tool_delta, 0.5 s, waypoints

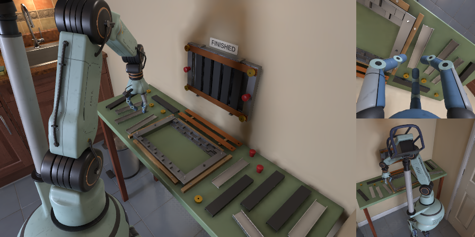R -181 564 856, 0 100 -1, -62 1 79, 32, tips 0 -30 147, 18 10 147, -18 10 147. Base. Camera 677, -1 59 80, 100 2 0

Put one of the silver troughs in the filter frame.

R502586542499500501468t500515498i491494497m510494497 B500500500
